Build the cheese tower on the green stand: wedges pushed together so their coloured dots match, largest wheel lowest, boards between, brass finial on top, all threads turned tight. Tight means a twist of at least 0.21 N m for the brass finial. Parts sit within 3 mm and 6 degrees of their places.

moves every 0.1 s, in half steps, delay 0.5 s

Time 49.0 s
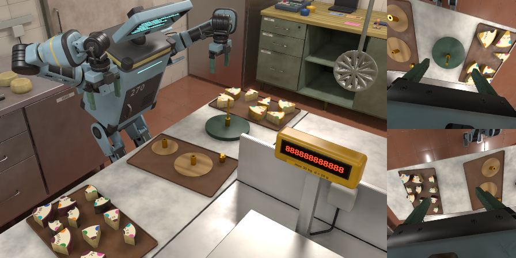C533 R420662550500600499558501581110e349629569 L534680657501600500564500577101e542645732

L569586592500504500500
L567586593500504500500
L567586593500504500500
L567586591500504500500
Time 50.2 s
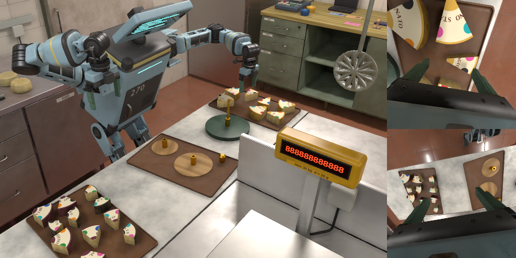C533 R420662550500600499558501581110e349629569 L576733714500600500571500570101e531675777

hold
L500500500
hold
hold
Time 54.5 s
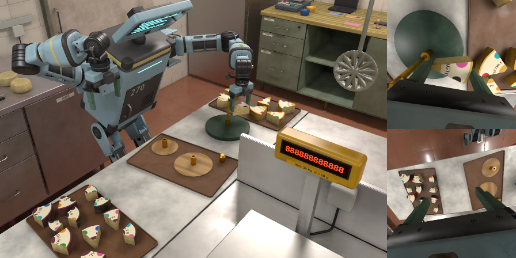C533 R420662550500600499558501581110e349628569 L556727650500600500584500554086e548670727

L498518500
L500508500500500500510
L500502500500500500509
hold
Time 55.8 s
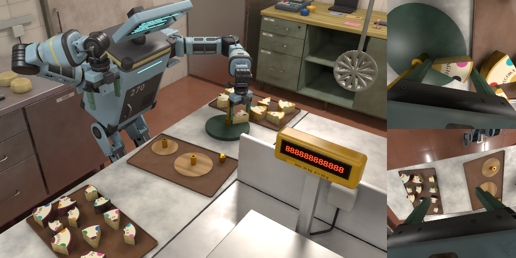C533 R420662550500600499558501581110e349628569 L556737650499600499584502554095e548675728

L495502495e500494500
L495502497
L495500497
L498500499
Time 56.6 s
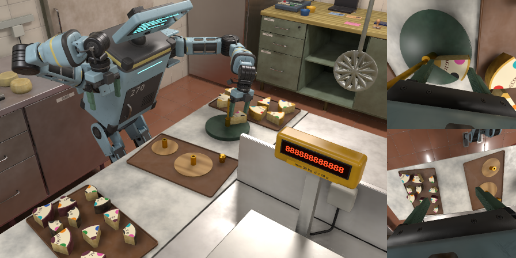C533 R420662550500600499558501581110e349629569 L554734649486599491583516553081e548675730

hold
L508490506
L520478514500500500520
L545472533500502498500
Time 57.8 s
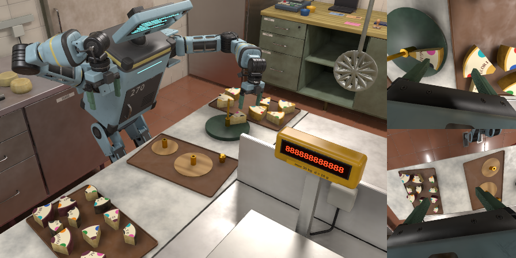C533 R420662550500600499558501581110e349628569 L574731663492600495585509551101e548673737

hold
hold
hold
hold
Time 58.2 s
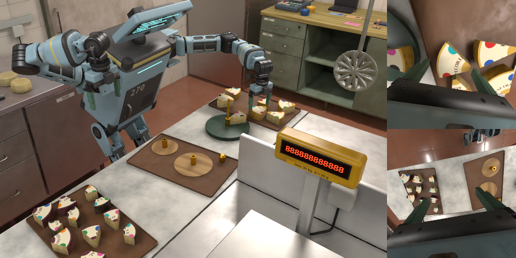C533 R420662550500600499558501581110e349628569 L584735670499600499587501550101e547674738

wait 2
L500512498
L500524498
L500530500
L500528500
L500518500
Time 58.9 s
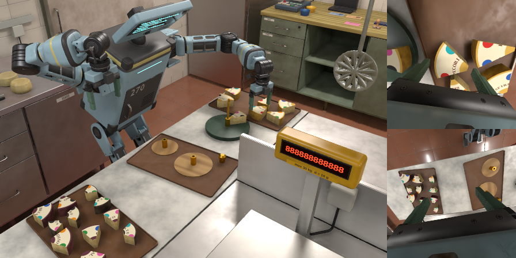C533 R420662550500600499558501581110e349628569 L585735670500600500587500550101e547674738

L500508500500500500481
hold
hold
hold
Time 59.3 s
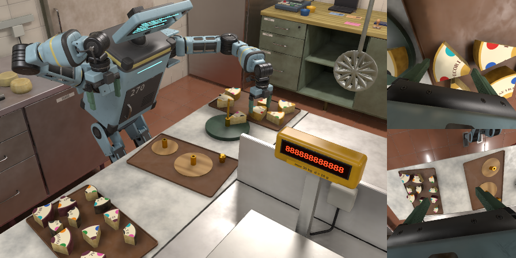C533 R420662550500600499558501581110e349628569 L585741670500600500587500550101e547677738

hold
L498492500
L496478501500502500500
L484450500500512500500
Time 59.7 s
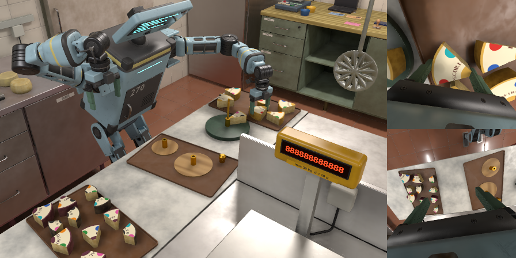C533 R420662550500600499558501581110e349628569 L585742670500600500587500550086e548677738

L461430501500526500500
L430426500500546500500e493466530
L405438498500562500500e491470533
L393460491500572500500e494480520
L393482480500576502500e499492504
R500500500 L395494472500578502500e503496487
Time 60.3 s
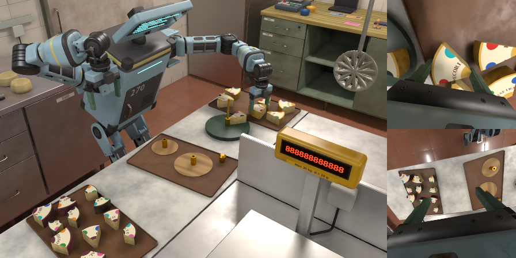C533 R420662550500600499558501581110e349628569 L582735670500600500590500544086e547674741

L395498463500578502500e506496472
L399500454500572502500e508494457
L405504449500562500500
L420510451500546500500
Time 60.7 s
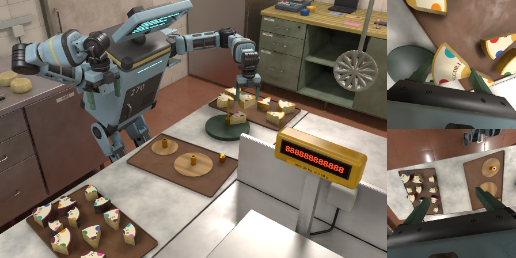C533 R420662550500600499558501581110e349629569 L562724669501600500600499499086e546670745

L438510457498528500500
L462508472499514502500
L482504486
L493502496
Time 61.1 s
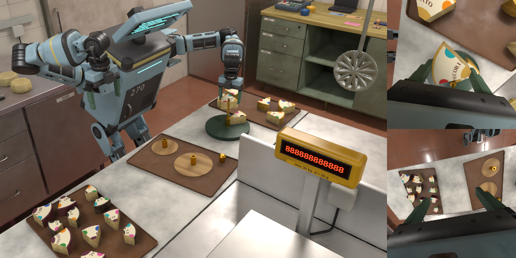C533 R420662550500600499558501581110e349628569 L540724661501600500584500446086e547669736

hold
hold
L500498500
hold
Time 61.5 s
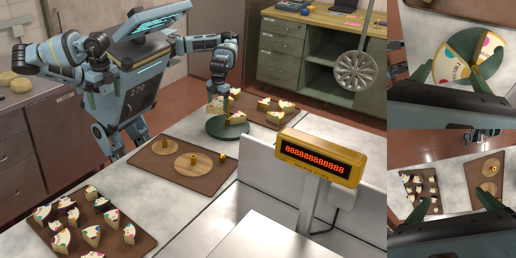C533 R420662550500600499558501581110e349628569 L528726653500600500573500431086e548670728

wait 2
L502510500502500500500
L502522500
L500534500
L500540500
L500538500
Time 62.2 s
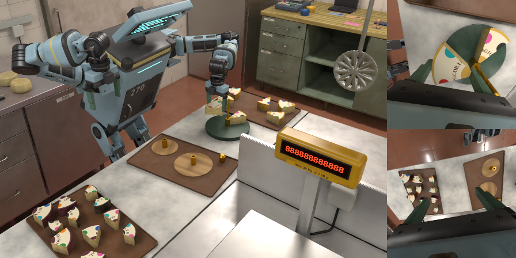C533 R420662550500600499558501581110e349628569 L528727653500600500573500432086e548670728

L500530500e500508498
L500516500
L500508500500500500510
L500504500500500500509
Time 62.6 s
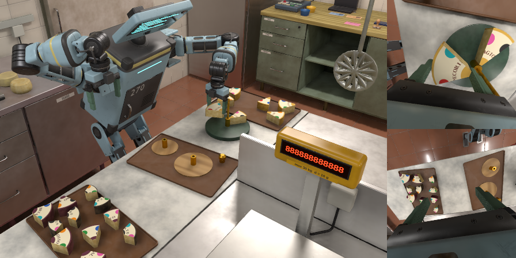C533 R420662550500600499558501581110e349628569 L528732653500600501573500432086e548673727

L500500500
hold
L500498500
L500492500494500493500
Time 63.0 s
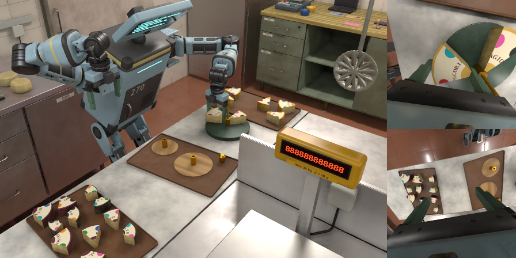C533 R420662550500600499558501581110e349628569 L528738653501600500573500431087e548675727

L502484500487500487500
L502482500484500483500
L501486498486500485500
L505492495491500490500
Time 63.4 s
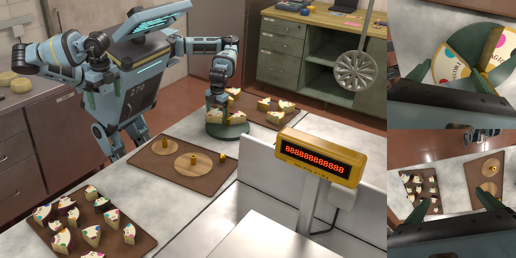C533 R420662550500600499558501581110e349628569 L528738653501600500573500431095e548675727

L510498491497500497486
L510502491
L507502494
L505500495
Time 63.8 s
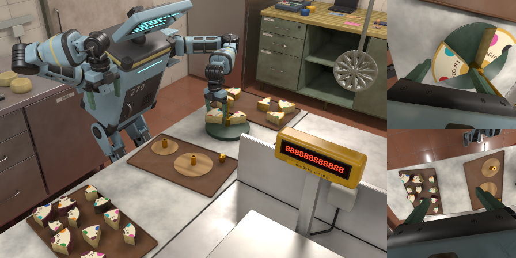C533 R420662550500600499558501581110e349628569 L528735652510599491572487432095e548674730

hold
L500500500
L497498503
hold
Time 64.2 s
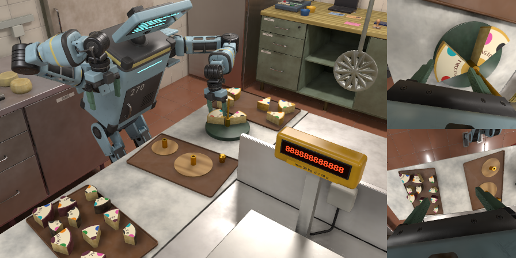C533 R420662550500600499558501581110e349628569 L530735651513599489572483433081e548674730

hold
hold
L502490510
L506476523500498500520
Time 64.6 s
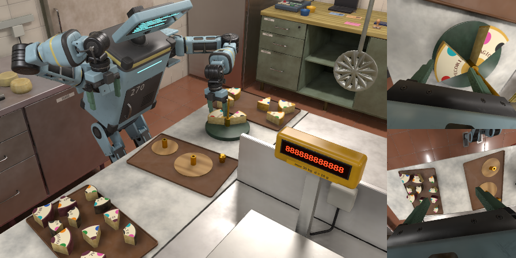C533 R420662550500600499558501581110e349628569 L530734651513599489572483432081e548674730

L510464551500494500500
L514460577500490502500
L519472598503488505500e478486604
L520490608506486507500
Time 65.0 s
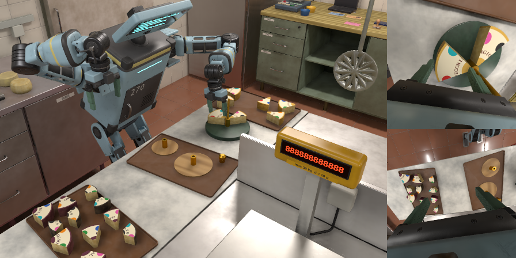C533 R420662550500600499558501581110e349628569 L530734652513599489572483432081e548673731

L519504613508486508500
L518516611509486510500
L520528610507486511500
L519536606506488509500
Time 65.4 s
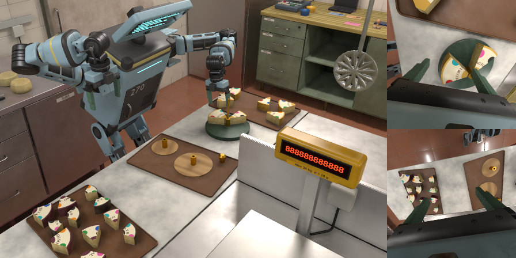C533 R420662550500600499558501581110e349628569 L533727664513599490575484436101e547671742

L516534593506490507500
L513528571506490507500
L508518543
L505510521502498501500
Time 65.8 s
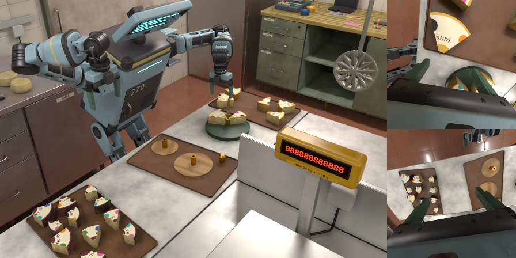C533 R420662550500600499558501581110e349628569 L538729691506600496583493445101e535673771

L502504508
hold
hold
B502502502
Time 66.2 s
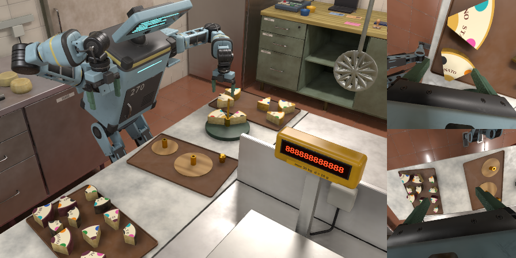C533 R420662550500600499558501581110e349628569 L541735707501600500587499450101e525676783

B506509506
B511518511
B516524516
B518527518
B517525517
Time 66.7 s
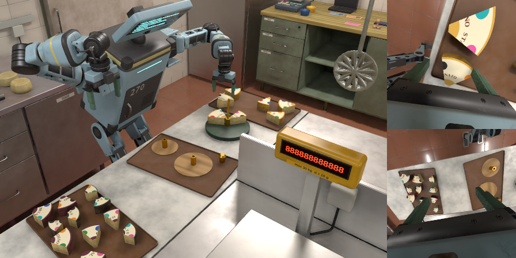C533 R420662550500600499558501581110e349628569 L541736708501600500587499451101e525676784

B513519513
B507510507
hold
hold
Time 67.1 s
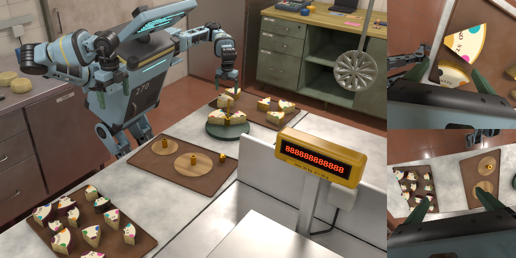C533 R434662554500600499555501584110e364628571 L549736716501600500589499454101e531676793

hold
hold
hold
hold
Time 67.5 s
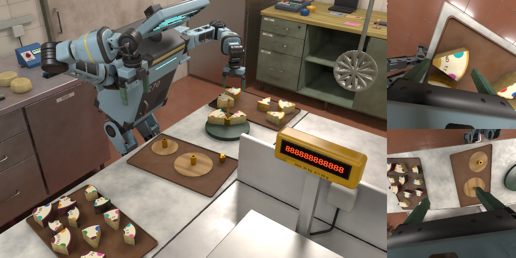C533 R447662558499600499552501585110e374628572 L556736724501600500590500457101e534676798

hold
L500502500
L500512502
L499522502
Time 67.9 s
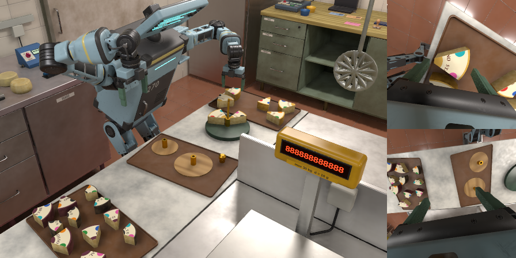C533 R446662557500600499552501585110e373628571 L555736723501600500590499457101e534676798

L499526502
L500526502
L500518500
L500508500500500500481
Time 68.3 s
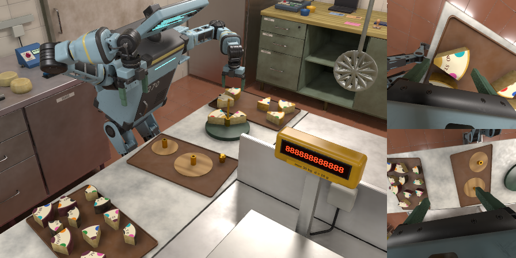C533 R446662557500600499552501585110e373628571 L555736723501600500590499457101e534676798

L500502500
hold
hold
L500498500
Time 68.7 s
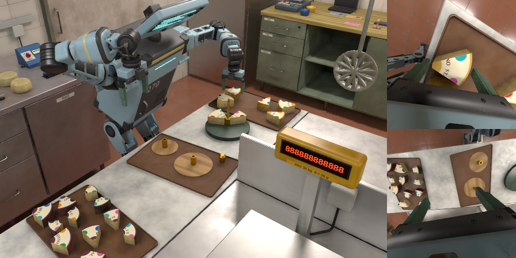C533 R446662557500600499552501585110e373628571 L555742724501600500590500457101e534677798

L500490500
L499478496500498500500
L498452484500486500500
L496430468500470500500
L492428442500448500500
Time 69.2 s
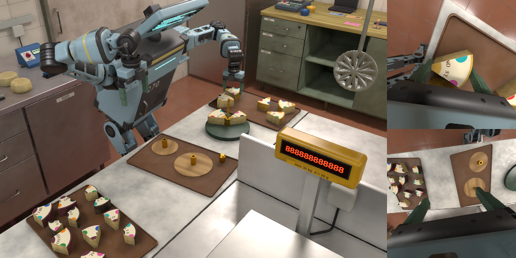C533 R446662557500600499552501585110e373628571 L555742724501600500590500457086e534677797

L489440418500428500500
L488462406500416500500e566476414
L486482407500414500500
L486494407500414500500
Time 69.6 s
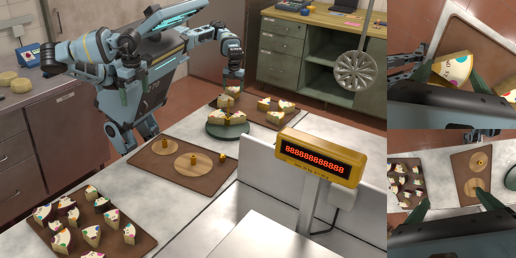C533 R446662558500600499552501585110e373628571 L555735721501600500593500464086e536676795

L486498405500410500500
L485500403500410500500
L485500403500410500500e534488399
L485500403500416498500e526486401
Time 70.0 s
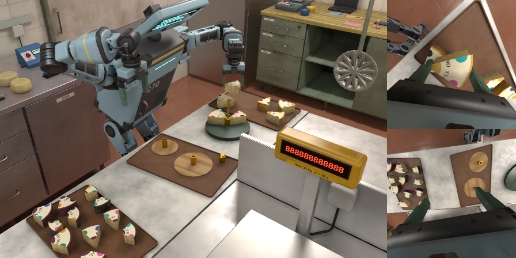C533 R446662557500600499552501585110e373628571 L552724704501600500599499517086e549671779

L488502406500424498500e518492403
L489506418498444499500e510498420
L491512436498464500500
L494508458498482500500
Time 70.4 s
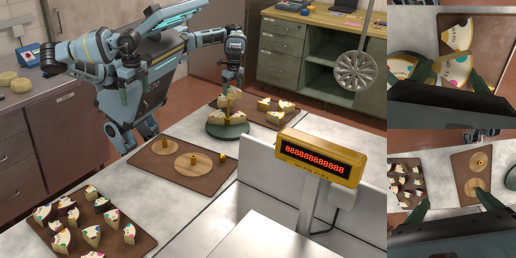C533 R446662557500600499552501585110e373628571 L549724686501600501573499568086e557671763

L495508481
hold
hold
L500498500
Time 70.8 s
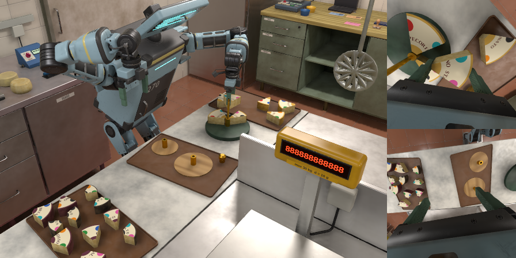C533 R446662557500600499552501585110e373628571 L546725664501600500524499597086e561669738

hold
hold
hold
hold
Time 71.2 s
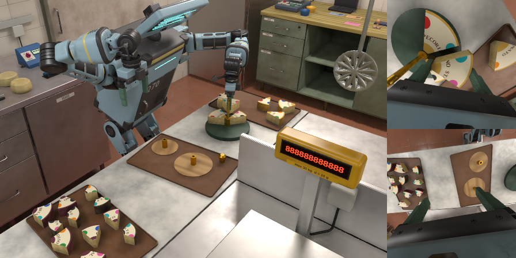C533 R446662557500600499552501585110e373628571 L545726660501600500520500598086e561670736

L500510500502500500500
L498524499
L498536499
L498542499
L500538500500498500500
L500530500
L500518500
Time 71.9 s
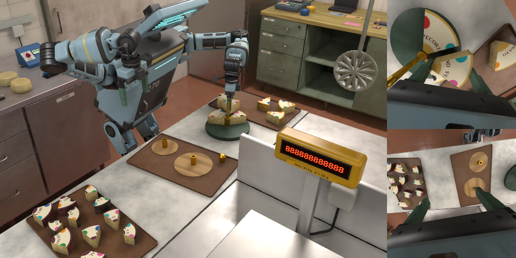C533 R446662557500600499552501585110e373628571 L545728660501600501520499598086e561670735

L498508500500500500510
L498502500500500500509
hold
L500500500
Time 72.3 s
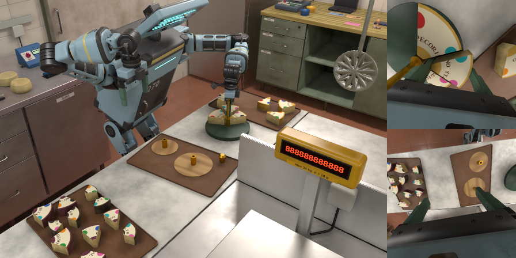C533 R446662557500600499552501585110e373628571 L545737660501600501519499598086e562676735

L500498500
L500490500490502500500
L500484498480502503500
L500482500478500503500e500496543
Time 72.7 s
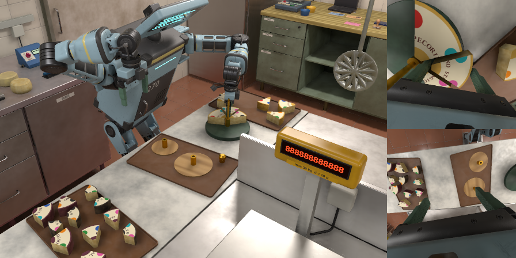C533 R446662557500600499552501585110e373628571 L545738660501600501519499598095e562676735

L500486498481500505500
L497492488488500503500
L497496480494500501487
L497502480
L498502484
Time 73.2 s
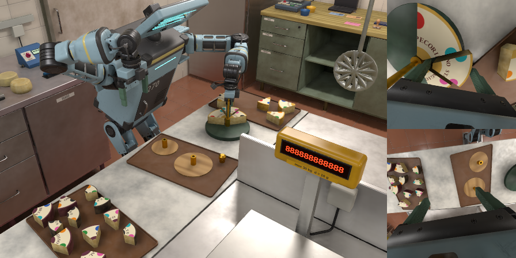C533 R446662557500600499552501585110e373628571 L545736659500600492520508598095e561676741

L497502488
L498502492
L500500498
L501498504
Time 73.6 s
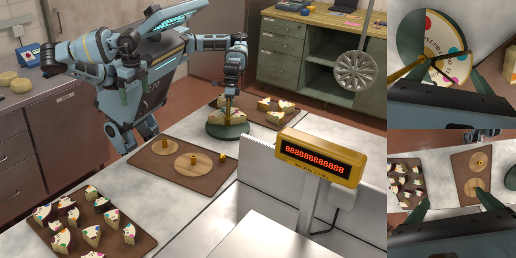C533 R446662558500600499552501585110e373628571 L544735657498599484519516597083e562676741

hold
hold
hold
L508488506500502500500
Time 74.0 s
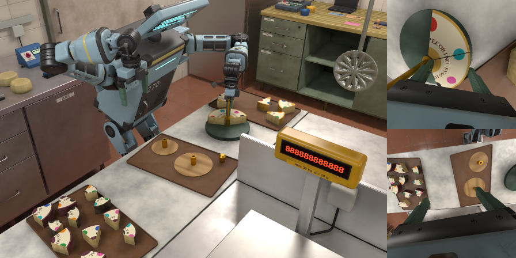C533 R446662557500600499552501585110e373628571 L544735655498599484519516597082e562677740

L520476516502506500519
L547464534502512500500
L574460550502520500500
L593472564504524499500e490484560
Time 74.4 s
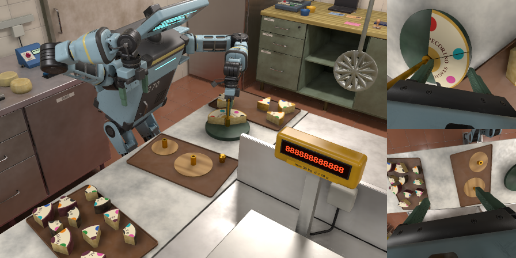C533 R446662557500600499552501585110e373628571 L544734655498599484519516597082e562676740

L601490570508526498500e489488550
L604504572509528496500
L604516572511528495500
L606526573511526493500
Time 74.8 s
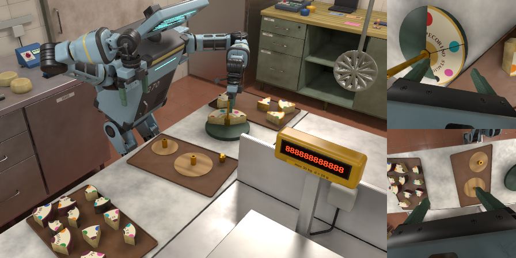C533 R446662557500600499552501585110e373628571 L549730659497599485524515596101e561675744

L601534570511522493500
L586536560509516494500e498506509
L569530547507510494500
L544516529505504495500
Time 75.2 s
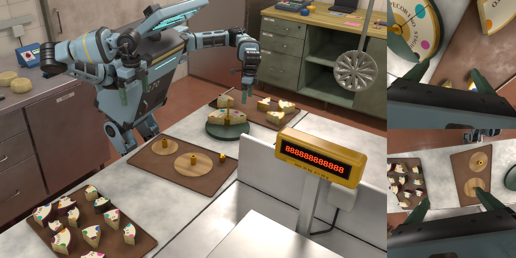C533 R446662557500600499552501585110e373628571 L573727676496600491545510589101e559673757

L520508514
L507504504
hold
hold
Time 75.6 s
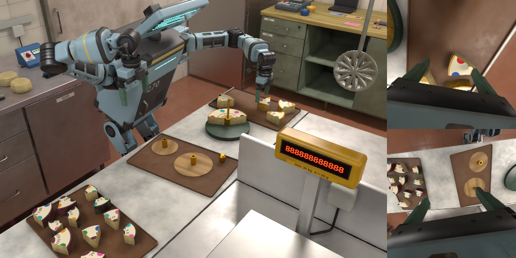C533 R446662557500600499552501585110e373628571 L592733689498600498556503583101e558675759

hold
L500500500
hold
hold
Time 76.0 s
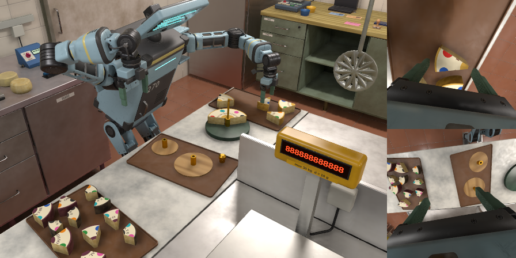C533 R446662557500600499552501585110e373628571 L598736693500600500558500582101e558676759

L500512500500502500500
L500522500
L500528500
L500528500
L500520500
L500508500500500500481
hold
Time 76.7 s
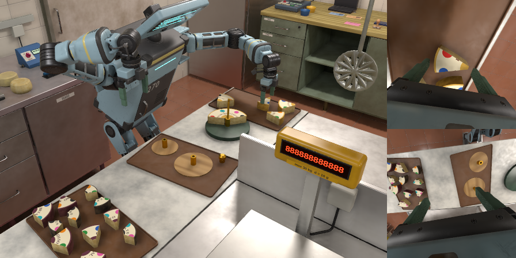C533 R446662557500600499552501585110e373628571 L598738693501600500559499581101e558677759

hold
hold
hold
L500492500
